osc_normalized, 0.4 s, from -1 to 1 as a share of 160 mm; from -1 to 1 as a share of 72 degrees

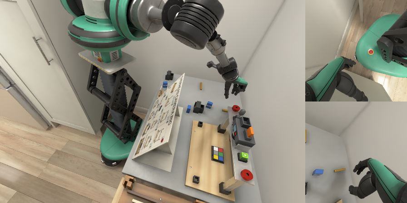R 273 -627 992, -3 -22 -97, 94 -34 5, 42, tips 15 18 124, 24 76 126, 6 75 125, -10 40 66, -21 39 59. L 70 271 516, -64 5 -76, -74 23 64, 96, tips 15 12 123, 21 -106 124, 4 -106 125, -13 -107 122, -28 -104 102. Base. Camera -420 -652 1484, 54 44 -72, 65 -76 3

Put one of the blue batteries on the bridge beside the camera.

[0.135, 0.279, -0.321, -0.021, 0.020, 0.232, 0.13, 0.000, 0.000, 0.000, 0.000, 0.000, 0.000, 0.000, 0.000, 0.000, 0.000, 0.000, 0.000, 0.000, 0.000, 0.000, 0.000, 0.000, 0.000, 0.000, 0.000, 0.000, -1.00, 0.000, 0.000, 0.000, 0.000, 0.000, 0.000, 0.000, 0.000, 0.000, 0.000, 0.000, 0.000, 0.000, 0.000, 0.000, 0.000, 0.000, 0.000]
